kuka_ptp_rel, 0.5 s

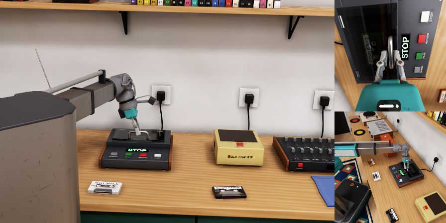R joints 65 123 126 -19 -83 -109, 312 -707 100, -24 -24 -94, -71 71 0, 13. Torso joints 582. Camera -867 256 663, 69 -65 -30, -68 -73 2

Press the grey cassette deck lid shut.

PTP_REL {A1 1.00, A2 2.1, A3 2.1, A4 4.02, A5 -1.38, A6 -1.39}
GRIP(12.3)
